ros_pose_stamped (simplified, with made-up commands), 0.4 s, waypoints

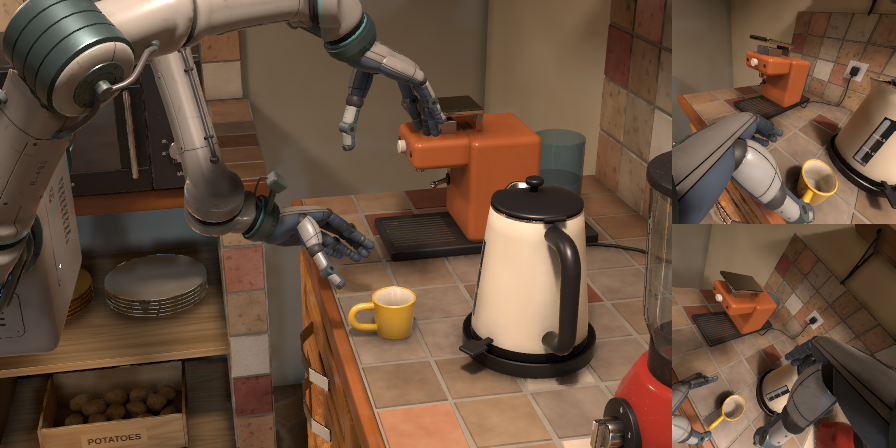R 555 0 303, 0 0 -100, 92 39 0, 93, tips 15 -10 122, 21 103 119, 4 105 123, -13 105 119, -28 101 98. L 513 46 96, 66 -37 -66, -50 -87 0, 93, tips 15 10 122, 21 -103 119, 4 -105 123, -13 -106 119, -28 -102 98. Camera 352 -1135 681, 11 91 -40, 99 -13 -3
right_pose: {position: {x: 0.5554, y: -0.0003, z: 0.3025}, orientation: {x: -0.550, y: -0.835, z: 0.000, w: 0.000}}
right_gripper: {position: 0.0931}
right_thumb: {thumb_x: 0.0148, thumb_y: -0.0097, thumb_z: 0.1220}
right_index: {index_x: 0.0213, index_y: 0.1034, index_z: 0.1191}
right_middle: {middle_x: 0.0039, middle_y: 0.1051, middle_z: 0.1229}
right_ring: {ring_x: -0.0126, ring_y: 0.1054, ring_z: 0.1195}
right_little: {little_x: -0.0284, little_y: 0.1015, little_z: 0.0984}
left_pose: {position: {x: 0.5128, y: 0.0459, z: 0.0965}, orientation: {x: 0.880, y: -0.234, z: 0.401, w: 0.104}}
left_gripper: {position: 0.0931}
left_thumb: {thumb_x: 0.0150, thumb_y: 0.0097, thumb_z: 0.1220}
left_index: {index_x: 0.0213, index_y: -0.1034, index_z: 0.1190}
left_middle: {middle_x: 0.0040, middle_y: -0.1050, middle_z: 0.1229}
left_ring: {ring_x: -0.0126, ring_y: -0.1056, ring_z: 0.1194}
left_little: {little_x: -0.0283, little_y: -0.1015, little_z: 0.0984}

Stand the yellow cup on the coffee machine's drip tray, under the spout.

right_pose: {position: {x: 0.5554, y: -0.0002, z: 0.3024}, orientation: {x: -0.550, y: -0.835, z: 0.000, w: 0.000}}
left_pose: {position: {x: 0.5106, y: 0.0410, z: 0.0988}, orientation: {x: 0.877, y: -0.229, z: 0.408, w: 0.110}}
